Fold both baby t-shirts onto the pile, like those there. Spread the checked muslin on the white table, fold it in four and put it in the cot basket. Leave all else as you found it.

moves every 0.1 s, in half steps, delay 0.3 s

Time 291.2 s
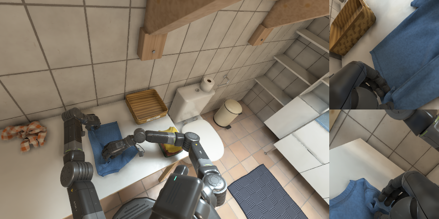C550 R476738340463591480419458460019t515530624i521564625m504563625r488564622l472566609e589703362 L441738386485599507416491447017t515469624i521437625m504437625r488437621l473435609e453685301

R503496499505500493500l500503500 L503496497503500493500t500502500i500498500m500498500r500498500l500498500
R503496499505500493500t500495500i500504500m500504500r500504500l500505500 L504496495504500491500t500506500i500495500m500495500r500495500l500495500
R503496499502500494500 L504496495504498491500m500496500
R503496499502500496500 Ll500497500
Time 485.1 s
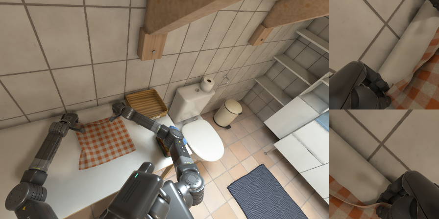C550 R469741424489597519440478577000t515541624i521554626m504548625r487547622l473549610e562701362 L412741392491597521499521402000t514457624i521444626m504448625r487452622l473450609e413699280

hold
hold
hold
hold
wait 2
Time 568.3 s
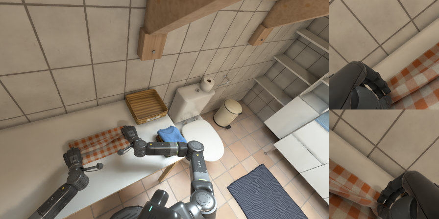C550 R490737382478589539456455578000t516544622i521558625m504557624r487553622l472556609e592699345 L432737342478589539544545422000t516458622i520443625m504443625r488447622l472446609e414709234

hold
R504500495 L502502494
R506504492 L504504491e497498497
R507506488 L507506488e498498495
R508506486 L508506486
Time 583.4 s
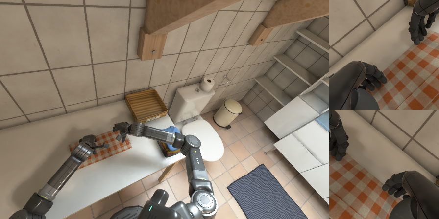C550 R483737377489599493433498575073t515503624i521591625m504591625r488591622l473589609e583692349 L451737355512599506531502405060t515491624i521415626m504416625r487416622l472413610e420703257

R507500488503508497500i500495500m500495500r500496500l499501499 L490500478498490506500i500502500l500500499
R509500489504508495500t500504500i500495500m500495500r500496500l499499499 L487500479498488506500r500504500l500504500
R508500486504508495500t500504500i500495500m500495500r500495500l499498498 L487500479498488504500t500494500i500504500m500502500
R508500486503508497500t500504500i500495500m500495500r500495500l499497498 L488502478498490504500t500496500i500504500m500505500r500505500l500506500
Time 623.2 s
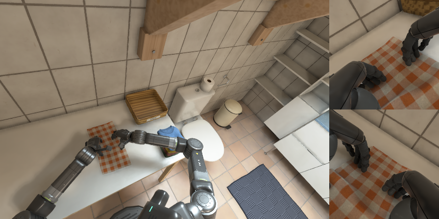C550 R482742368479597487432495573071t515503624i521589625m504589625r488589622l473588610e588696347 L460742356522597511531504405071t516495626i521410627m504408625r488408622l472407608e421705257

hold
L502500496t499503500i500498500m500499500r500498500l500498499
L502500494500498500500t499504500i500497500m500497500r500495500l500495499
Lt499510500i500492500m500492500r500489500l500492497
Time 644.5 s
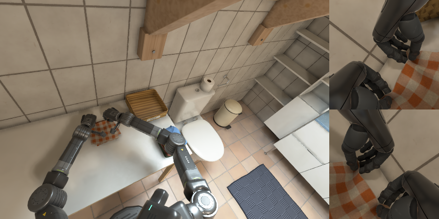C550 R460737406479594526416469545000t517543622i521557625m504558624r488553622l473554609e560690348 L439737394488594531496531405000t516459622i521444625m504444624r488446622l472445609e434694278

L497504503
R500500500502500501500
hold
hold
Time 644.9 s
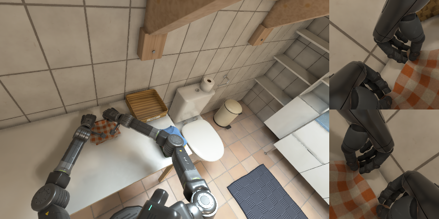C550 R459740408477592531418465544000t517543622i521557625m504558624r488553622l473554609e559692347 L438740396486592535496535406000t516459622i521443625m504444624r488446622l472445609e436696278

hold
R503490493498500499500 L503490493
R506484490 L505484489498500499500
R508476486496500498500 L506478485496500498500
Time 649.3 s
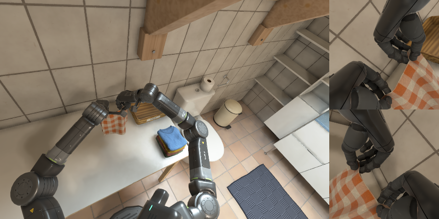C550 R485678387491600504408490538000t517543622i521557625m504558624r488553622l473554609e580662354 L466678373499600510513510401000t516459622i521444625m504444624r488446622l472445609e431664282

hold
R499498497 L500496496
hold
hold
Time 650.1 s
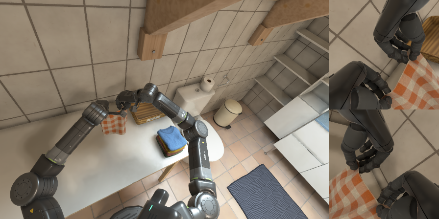C550 R485678387491600504408490538000t517543622i521557625m504558624r488553622l473554609e580662354 L465678372499600510513510401000t516459622i521443625m504444624r488446622l472445609e431664282

B516471489
L510502508497500501500 B522460485
L510502508 B527452482
B530446480
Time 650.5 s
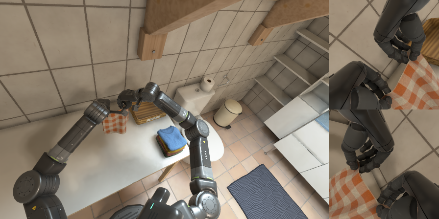C550 R488677391492600505408490539000t517543622i521557625m504558624r488553622l473554609e582662356 L468677376499599511512511401000t516459622i521443625m504444624r488446622l472445609e433664285

R502496496 B531443479
B531443479
B529446480
B526452482
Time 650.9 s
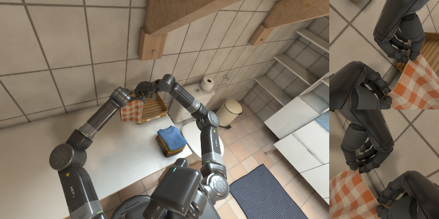C550 R510678415491600504411490544000t517543622i521557625m504558624r488553622l473554609e599662372 L489678401499600509506509401000t516459622i521443625m504444624r488446622l472445609e447664309

B522461486
B516471489
B509483494
hold
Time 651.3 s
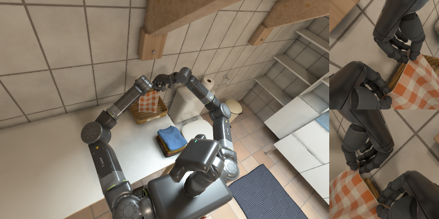C550 R533678436491600505413490549000t517543622i521557625m504558624r488553622l473554609e621662389 L513678424500600509501509400000t516459622i521443625m504444624r488446622l472445609e465664335

hold
hold
hold
hold
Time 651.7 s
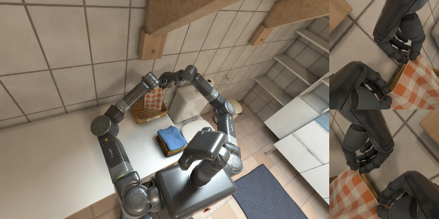C550 R540678442492600505414490550000t517543622i521557625m504558624r488553622l473554609e629662396 L518678430500600509499509400000t516459622i521443625m504444624r488446622l472445609e471664344

hold
hold
hold
hold
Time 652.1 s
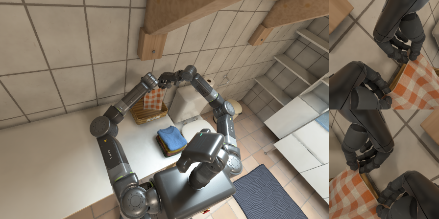C550 R539678442492600505414490550000t517543622i521557625m504558624r488553622l473554609e629662396 L518678430500600509499509400000t516459622i521443625m504444624r488446622l472445609e472664344

hold
hold
hold
hold
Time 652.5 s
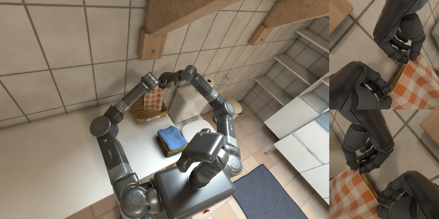C550 R539678441492600505414490550000t517543622i521557625m504558624r488553622l473554609e629662396 L518678429500600509499509400000t516459622i521443625m504444624r488446622l472445609e472664344

hold
hold
hold
hold
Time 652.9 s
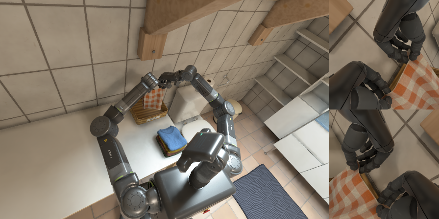C550 R539678442492600505414490550000t517543622i521557625m504558624r488553622l473554609e629662396 L518678429500600509499509400000t516459622i521443625m504444624r488446622l472445609e472664344

hold
hold
hold
hold
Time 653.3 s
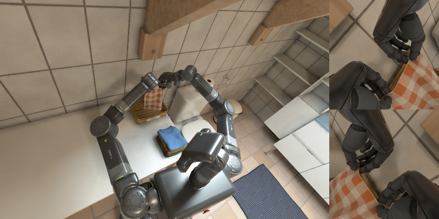C550 R539678442492600505414490550000t517543622i521557625m504558624r488553622l473554609e629662396 L518678429500600509499509400000t516459622i521443625m504444624r488446622l472445609e472664344

hold
hold
hold
hold
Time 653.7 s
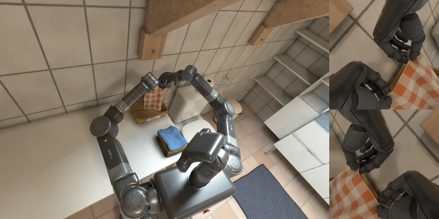C550 R539678442492600505414490550000t517543622i521557625m504558624r488553622l473554609e629662396 L518678429500600509499509400000t516459622i521443625m504444624r488446622l472445609e472664344

hold
hold
hold
hold
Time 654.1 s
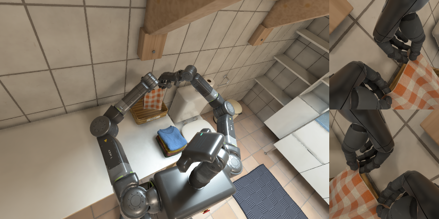C550 R539678442492600505414490550000t517543622i521557625m504558624r488553622l473554609e629662396 L518678429500600509499509400000t516459622i521443625m504444624r488446622l472445609e472664344

hold
hold
hold
hold
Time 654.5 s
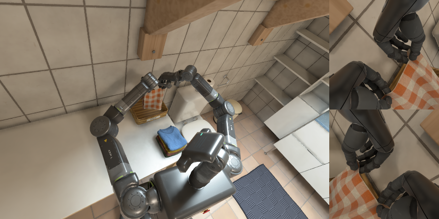C550 R539678442492600505414490550000t517543622i521557625m504558624r488553622l473554609e629662396 L518678429500600509499509400000t516459622i521443625m504444624r488446622l472445609e472664344

hold
hold
hold
hold
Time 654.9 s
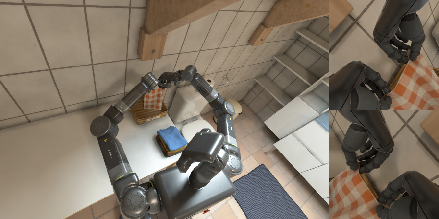C550 R539678442492600505414490550000t517543622i521557625m504558624r488553622l473554609e629662396 L518678429500600509499509400000t516459622i521443625m504444624r488446622l472445609e472664344

hold
hold
hold
hold
hold
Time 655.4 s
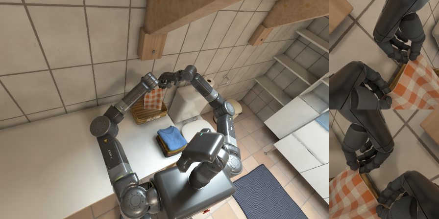C550 R539678442492600505414490550000t517543622i521557625m504558624r488553622l473554609e629662396 L518678429500600509499509400000t516459622i521443625m504444624r488446622l472445609e472664344

hold
hold
hold
hold
hold
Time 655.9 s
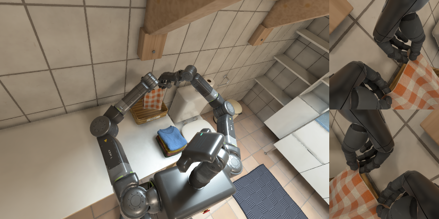C550 R539678442492600505414490550000t517543622i521557625m504558624r488553622l473554609e629662396 L518678429500600509499509400000t516459622i521443625m504444624r488446622l472445609e472664344

R499508497 L499508497
R499518497 L499518497
R500526496 L497526497
R498528495 L498528495
R498530495498500499500 L498530495
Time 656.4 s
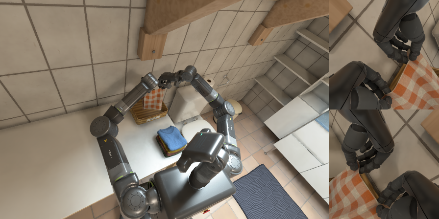C550 R539679442492600505414490550000t517542622i521557625m504558624r488553622l473554609e629662396 L518679429500600509499509400000t516459622i521443625m504444624r488446622l472445609e472664344

R500532496 L498532495498500499500
R500532496 L498532495
R500532496 L500532496
R500530494 L500528496
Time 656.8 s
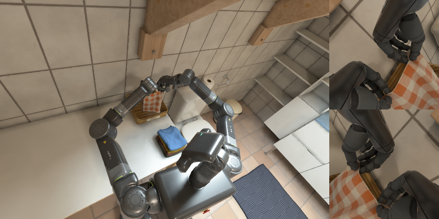C550 R539686441492600504414491550000t517542622i521557625m504558624r488553622l473554609e630666396 L518686429500600509499509400000t516459622i521443625m504444624r488446622l472445609e471669344

R500526494498500499500 L500526494
R501522492 L501522492
R501518492 L502520490499500497500
R505518487 L505518487
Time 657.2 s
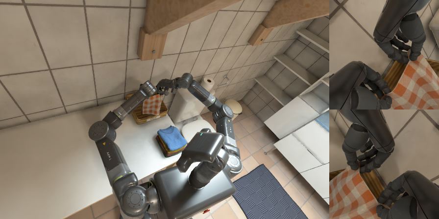C550 R539693440492600504414491550000t517542622i521557625m504558624r488553622l473554609e631669395 L518693429500600508500508400000t516459622i521443625m504444624r488446622l472445609e470673343

R510516482498500499500 L507514483
R511512479 L509512478
R512510477 L510512476498500499500
R510508476 L512508477
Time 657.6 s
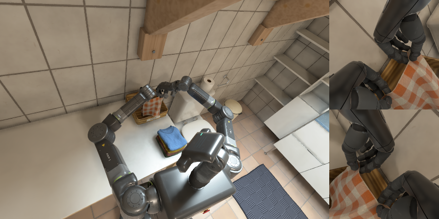C550 R540698438493600503414492550000t517542622i521557625m504558624r488553622l473554609e634672394 L519698426501600508500508400000t516459622i521444625m504444624r488446622l472445609e469677342

R511506479499500497500 L511506479
R510502480e514494497 L509504480
R508502482 L508502482e494496498
R504502491 L503502488e496496498
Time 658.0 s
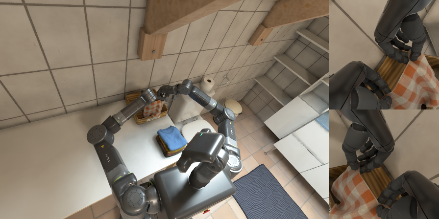C550 R543700435493600502414493550000t517542622i521557625m504558624r488553622l473554609e637674394 L521700423502600507500507400000t516459622i521444625m504444624r488446622l472445609e468678341

R499502497 L499502497
R497504503 L497506503
R494506504502500501500 L496506505502500501500
R493508506 L494508504
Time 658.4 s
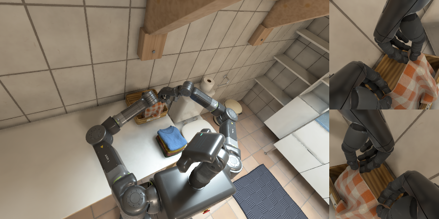C550 R544701432494600502414494550000t517542622i521557625m504558624r488553622l473554609e639673393 L523701420502600507500507400000t516459622i521443625m504444624r488446622l472445609e467678340

R493508506504500502500 L493508506502500501500
R494510508503500503500 L492510508504500502500
R494510508503500503500 L492510510
R496506505504500502500 L493506506503500503500
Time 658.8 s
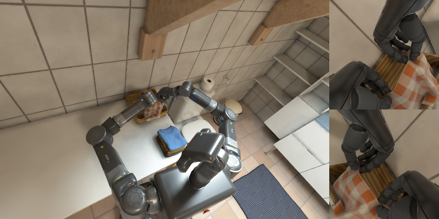C550 R543703434493600503414493550000t517542622i521557625m504558624r488553622l473554609e639674393 L522703422501600508500508400000t516459622i521443625m504444624r488446622l472445609e467679340

hold
hold
hold
L499498497
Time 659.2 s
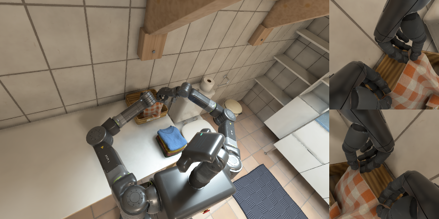C550 R542705436492600505414490550000t517543622i521557625m504558624r488553622l473554609e638675393 L521705424499600510499510400000t516459622i521443625m504444624r488446622l472445609e467680340

hold
hold
R495506507502500501500 L496506505502500501500
R490512513504500502500 L491512511504500502500
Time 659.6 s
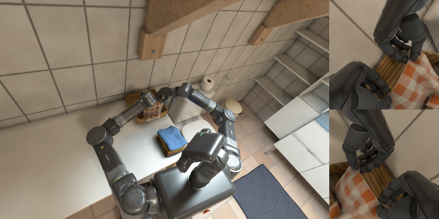C550 R542705435492600505414490550000t517543622i521557625m504558624r488553622l473554609e638675393 L521705424499600510499510400000t516459622i521443625m504444624r488446622l472445609e467680340

R489518517506500502500 L489518517506500502500
R486518518507500503500 L485520520506500502500
R487520521507500505500 L485520520506500502500
R487520521505500504500 L486520518507500503500
R487522521506500502500 L487520521507500503500
